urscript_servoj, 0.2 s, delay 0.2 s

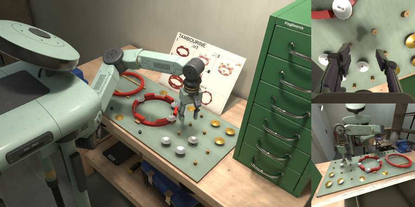R joints -33 111 76 105 66 97 43, 638 -187 102, 0 0 -100, 87 -49 0, 54. Torso joints 591. Base. Camera -160 -754 929, 57 55 -62, 70 -71 1
servoj([-0.5721, 1.9453, 1.3234, 1.8364, 1.1469, 1.6974, 0.7475])
rq_move(141)
set_torso([0.591])
set_base([0.000, 0.000, 0.0000])

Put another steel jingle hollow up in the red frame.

servoj([-0.4369, 1.9503, 1.3734, 1.8781, 1.1504, 1.6311, 0.5934])
set_base([0.000, 0.000, -0.0001])
